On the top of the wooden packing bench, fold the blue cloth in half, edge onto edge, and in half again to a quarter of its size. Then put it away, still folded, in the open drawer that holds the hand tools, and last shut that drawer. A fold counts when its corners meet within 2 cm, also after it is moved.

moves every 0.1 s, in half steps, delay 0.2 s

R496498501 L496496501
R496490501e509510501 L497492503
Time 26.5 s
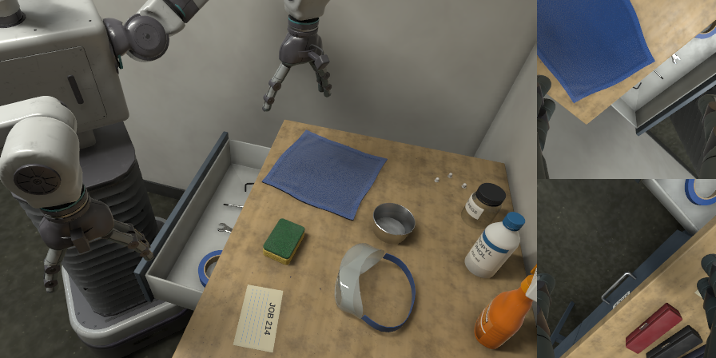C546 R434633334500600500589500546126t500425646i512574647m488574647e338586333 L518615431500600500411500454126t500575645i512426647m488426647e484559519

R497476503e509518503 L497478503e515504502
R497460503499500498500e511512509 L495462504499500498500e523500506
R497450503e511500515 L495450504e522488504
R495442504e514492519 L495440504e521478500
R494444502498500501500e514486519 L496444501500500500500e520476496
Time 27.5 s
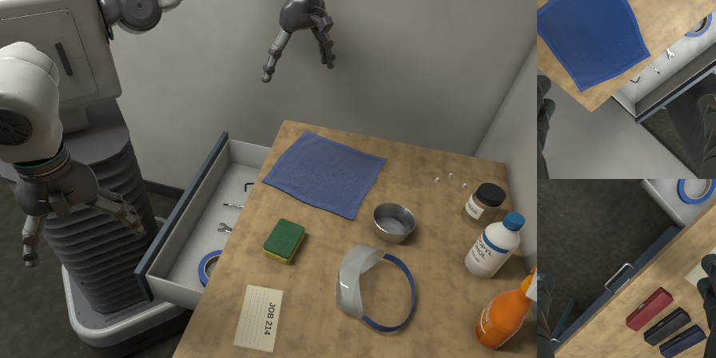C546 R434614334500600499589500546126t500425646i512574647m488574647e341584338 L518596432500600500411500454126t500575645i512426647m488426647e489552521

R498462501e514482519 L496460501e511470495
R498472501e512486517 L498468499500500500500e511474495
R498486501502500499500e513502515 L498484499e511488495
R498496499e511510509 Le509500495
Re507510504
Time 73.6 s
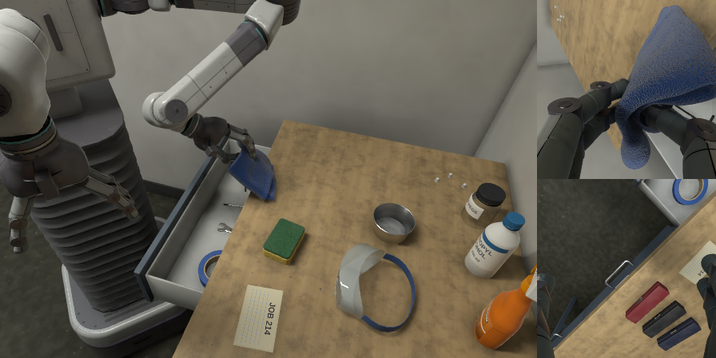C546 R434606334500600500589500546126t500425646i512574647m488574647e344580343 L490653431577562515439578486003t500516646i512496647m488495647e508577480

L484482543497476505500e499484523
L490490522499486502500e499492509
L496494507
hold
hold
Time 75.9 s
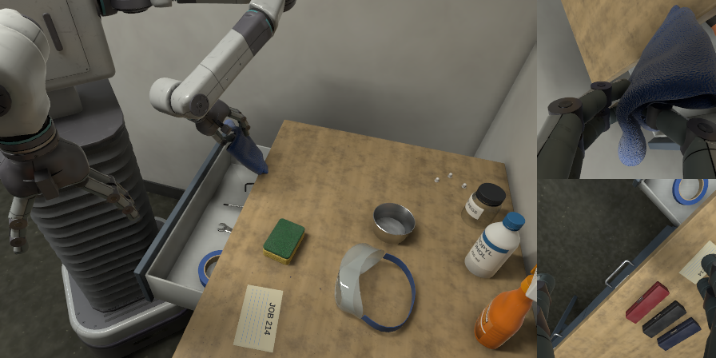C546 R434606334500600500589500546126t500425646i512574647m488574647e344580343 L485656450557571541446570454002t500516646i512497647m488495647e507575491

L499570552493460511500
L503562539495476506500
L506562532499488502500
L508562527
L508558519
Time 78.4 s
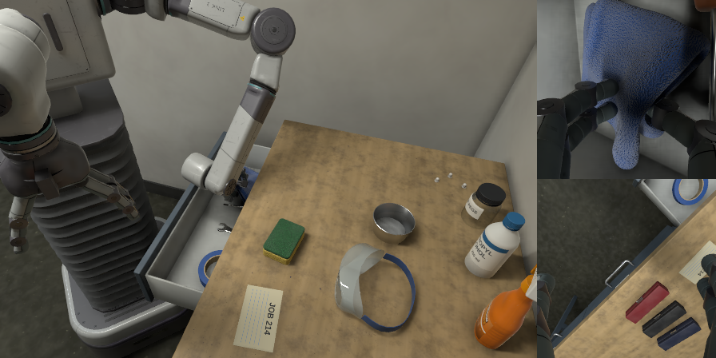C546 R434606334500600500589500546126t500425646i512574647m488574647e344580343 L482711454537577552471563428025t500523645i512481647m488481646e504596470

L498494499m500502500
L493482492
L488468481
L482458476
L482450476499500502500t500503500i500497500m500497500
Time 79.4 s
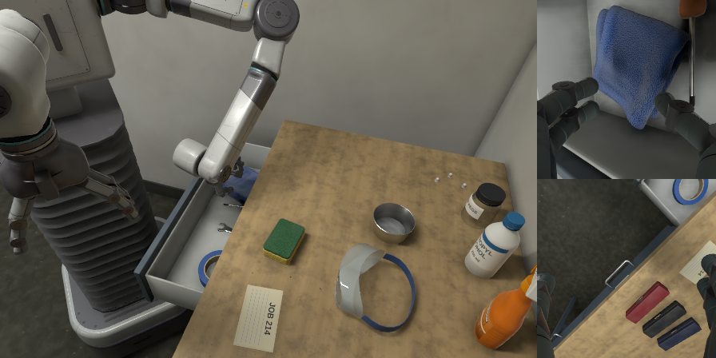C546 R434606334500600500589500546126t500425646i512574647m488574647e344580343 L478696449533581549469558425053t500536645i512466646m488466646e506589475

L492446509490498509500
L495472504495500506500
hold
hold
hold
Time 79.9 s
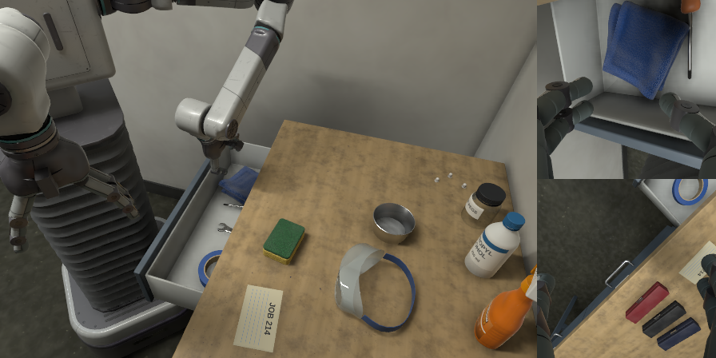C546 R434606334500600500589500546126t500425646i512574647m488574647e344580343 L475679451524589538465545418059t500539645i512462646m488462646e506580496

hold
hold
L497496503
L499496502
L499498502
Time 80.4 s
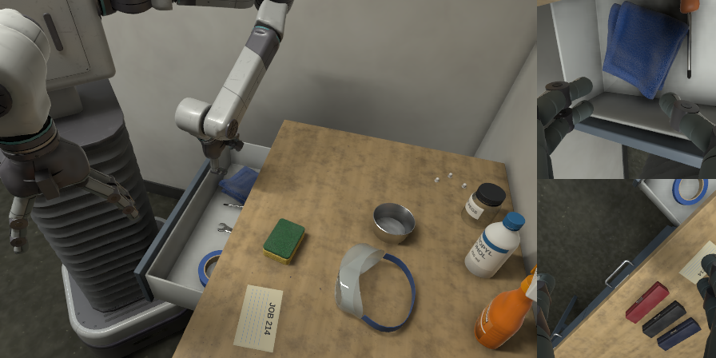C546 R434606334500600500589500546126t500425646i512574647m488574647e344580343 L475679451524589538464545418059t500539645i512462646m488462646e506580496

hold
hold
hold
L480496481494498500500t500494500i500505500m500505500
L459496460488498502500t500489500i500511500m500511500e507500454
L438494440484498503500t500488500i500512500m500512500
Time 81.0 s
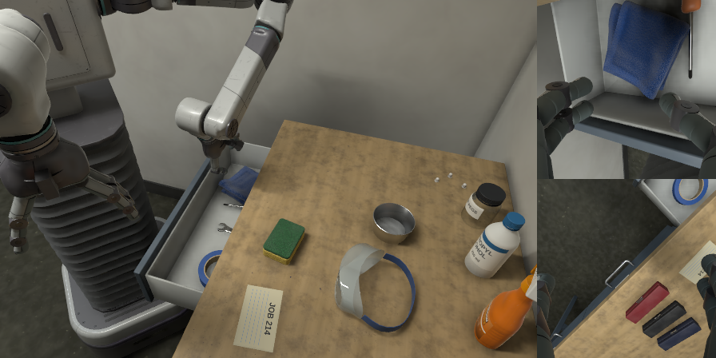C546 R434606334500600500589500546126t500425646i512574647m488574647e344580343 L475679451524589539464545418059t500539645i512462646m488462646e506580496

L428494428480496502500t500488500i500512500m500512500
L423496425478496503500t500488500i500512500m500511500
L422494423478496503500t500488500i500512500m500511500
L425494427478496505500t500495500i500507500m500510500
L422496423476496505500t500495500i500505500m500504500e487514416
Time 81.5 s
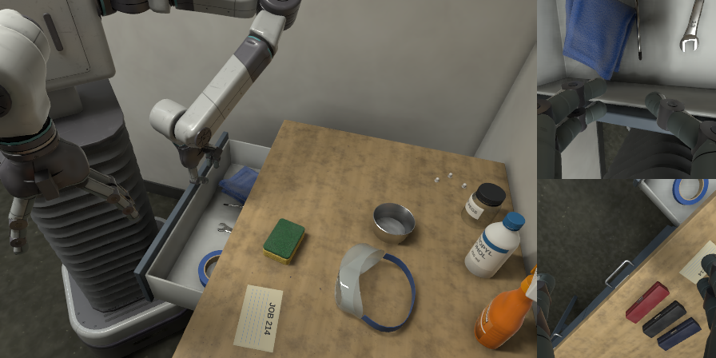C546 R434606334500600500589500546126t500425646i512574647m488574647e344580343 L460679435522594525466532411030t500524646i512476647m488476646e507583479

L422496423478496503500i500503500m500504500
L425496425478498503500t500495498i500504499m500502499
L423502425478498503500t500499500i500502500m500501500
L428512430478496505500t500496499i500503499m500502500
L445538450484498503500t500493497i500505498m500505498
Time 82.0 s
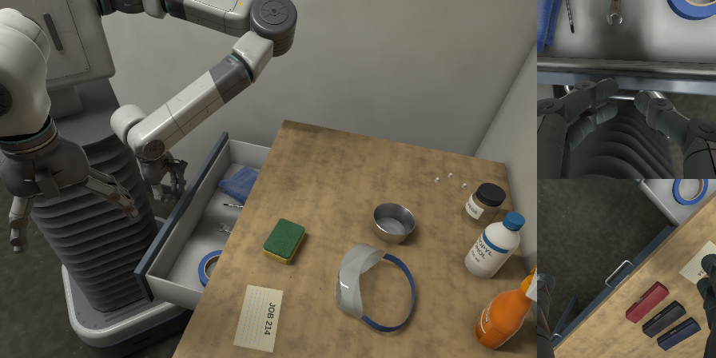C546 R434606334500600500589500546126t500425646i512574647m488574647e344580344 L440679414519598507468513406013t500515645i512485647m488485646e503587457

L463564469490498501500t500501500i500500501m500501500
L482578489t500503501i500498501e475538474
L493580498496500501500e481534487
L504560499
L514540498m500499501
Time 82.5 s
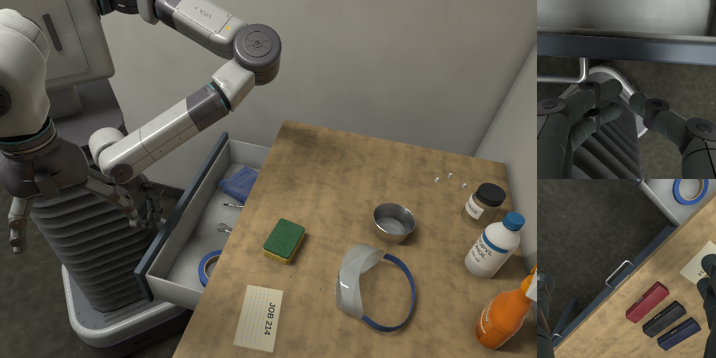C546 R434606334500600500589500546126t500425646i512574647m488574647e344580344 L428691402517598496471501404008t500513644i512487646m488487646e495597443

L523516493
L527504492
L533498490499500496500
L540498488496500489500
L564498478492500475500
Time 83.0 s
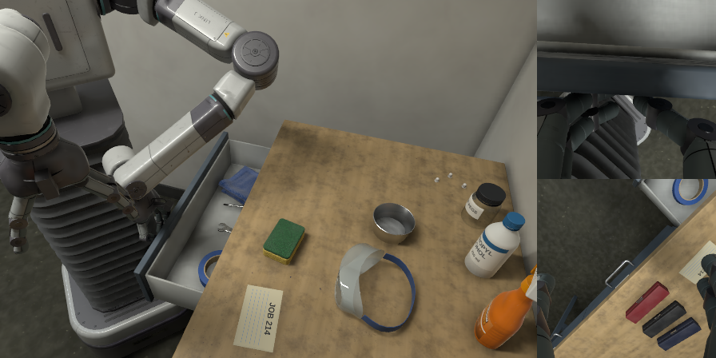C546 R434606334500600500589500546126t500425646i512574647m488574647e344580344 L432701400517598495470500404012t500515645i512486647m488486647e495600445

L580496474490500467500
L588496473489500464500
R501498502 L588496473489500464500
L588496473488500462500
L586496474488500462500
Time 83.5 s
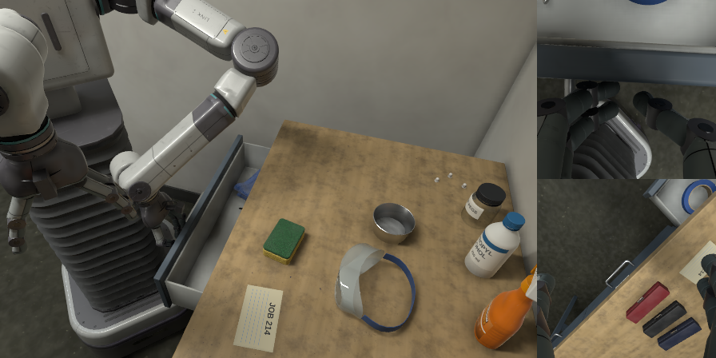C546 R434606334500600500589500546126t500425646i512574647m488574647e344580344 L446702396535593489470500405012t500515645i512486647m488486647e495598444

L584496472488500462500e492494480
L578496474490500467500
L568494477492500475500
L559494480495500483500
L550494485496500489500
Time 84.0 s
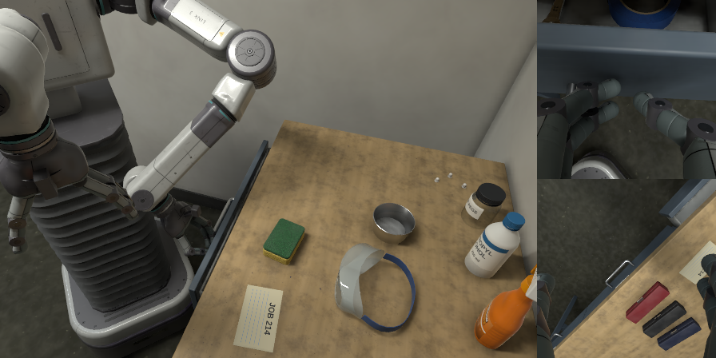C546 R434606334500600500589500546126t500425646i512574647m488574647e344580344 L466702390561577481470500405011t500515645i512487646m488486647e493598440

L546494486i500498502
L533494490498500494500
Li500497502
L510494497
Li500496502
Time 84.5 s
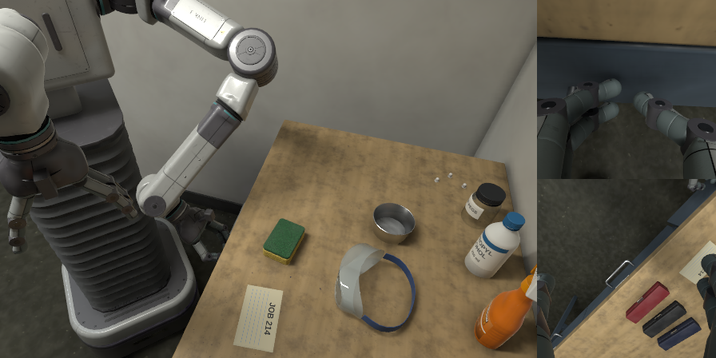C546 R434606334500600500589500546126t500425646i512574647m488574647e344580344 L476702387567572480470500404011t500515645i512487646m488486647e494597440

hold
L511494496
L513494496i500496502
L515494495i500495502
L517494495
L517494495
L517494495
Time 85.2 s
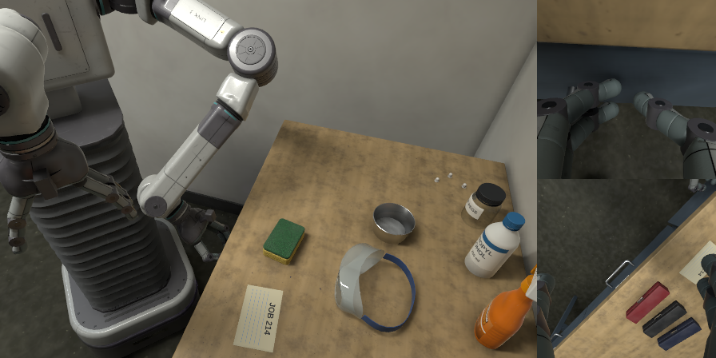C546 R434606334500600500589500546126t500425646i512574647m488574647e344580344 L477702387567571480470501405011t500515645i512487646m488486647e494597441

L515494495i500495503
L515494495
L515494495i500494503
L517494495
L518494497i500494502
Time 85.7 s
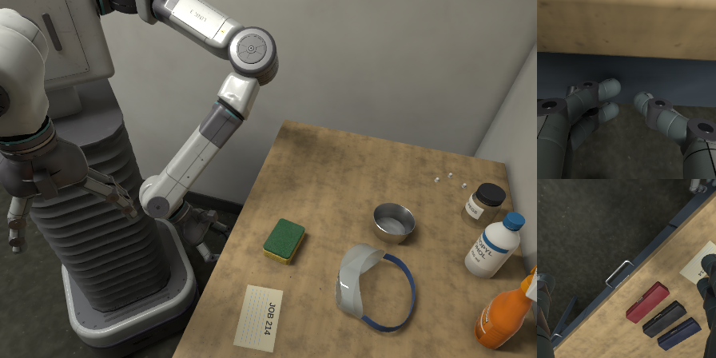C546 R434606334500600500589500546126t500425646i512574647m488574647e344580344 L478702386567571480470501404011t500515645i512487647m488486647e494596441

L518494497
L516496497
L517494495
L519494494
L521494494i500493503
L500498500500500500500
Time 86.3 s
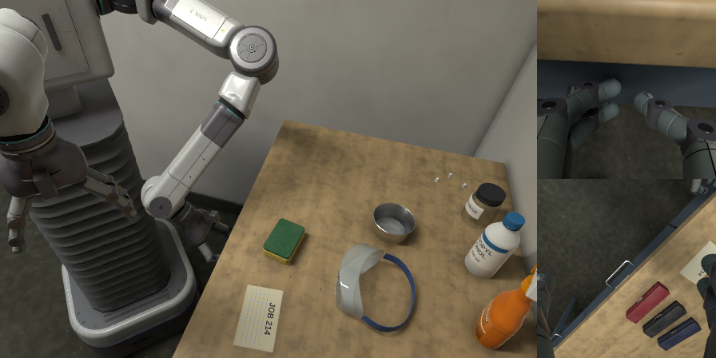C546 R434606334500600500589500546126t500425646i512574647m488574647e344580344 L479702386567572480470501404011t500515645i512487646m488486647e495596441

L500496500499500498500
Li500493502
Li500495501
hold
Li500496501
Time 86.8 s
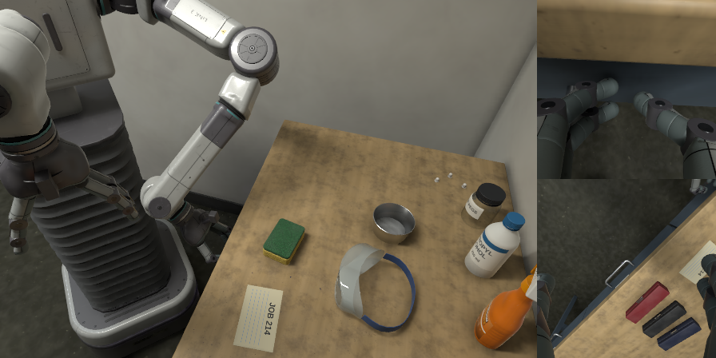C546 R434606334500600500589500546126t500425646i512574647m488574647e344580344 L479702386567571480471501404012t500515645i512485647m488486647e494596441

L501496502
L489494505499500498500i500497501
L474494510t500503500i500495501m500498500
L453488517t500508500i500493499m500492500
L437476519t500514500i500490499m500487500
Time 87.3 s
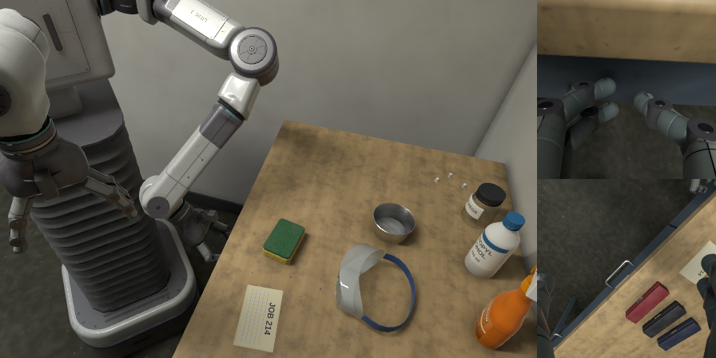C546 R434606334500600500589500546126t500425646i512574647m488574647e344580343 L478701386567571480470500404014t500515645i512482648m488486647e494596441

L437456519t500517500i500487499m500483500
L443436518
L458420513
L473412508
L485422507
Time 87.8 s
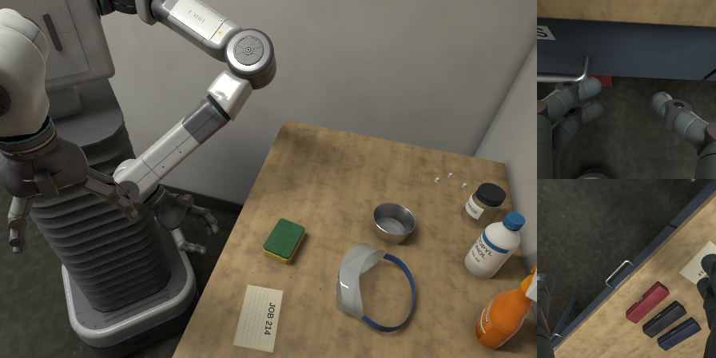C546 R434606334500600500589500546126t500425646i512574647m488574647e344580343 L463691391567571479470500405047t500533645i512469647m488469647e493596438

L492440502
L496468501
hold
L498496501
hold
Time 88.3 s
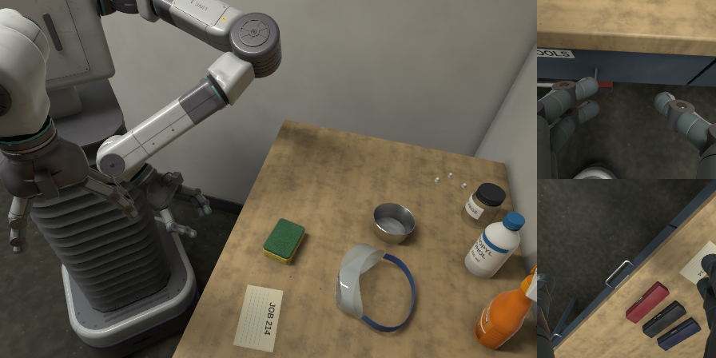C546 R434606334500600500589500546126t500425646i512574647m488574647e344580343 L461677392567571479470500405050t500534645i512467647m488467647e495589439

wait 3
L498496499
hold
hold
L498498501
hold
hold
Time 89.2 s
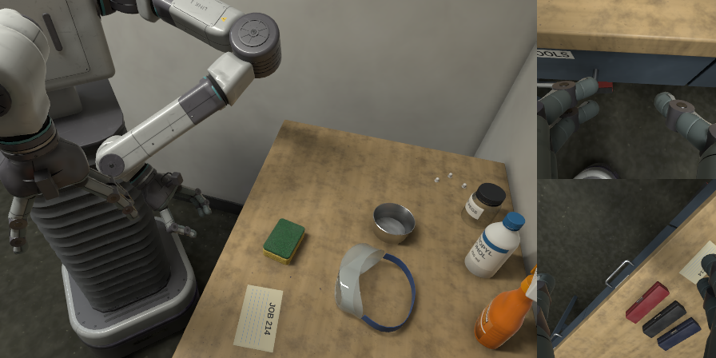C546 R434606334500600500589500546126t500425646i512574647m488574647e344580343 L461676391568571479470501404050t500534645i512467647m488467647e495589439

hold
hold
hold
hold
hold
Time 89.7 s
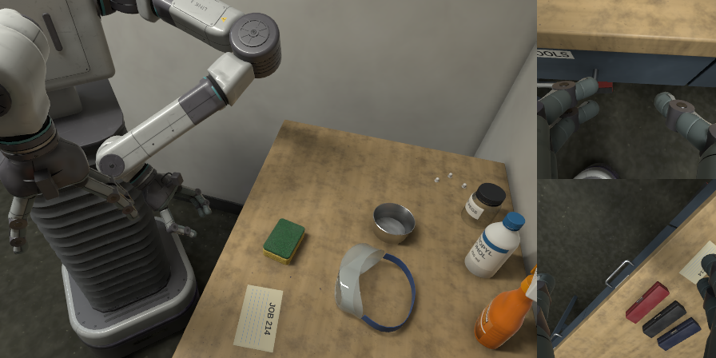C546 R434606334500600500589500546126t500425646i512574647m488574647e344580343 L461676391568571479470501404050t500534645i512467647m488467647e495589439

done
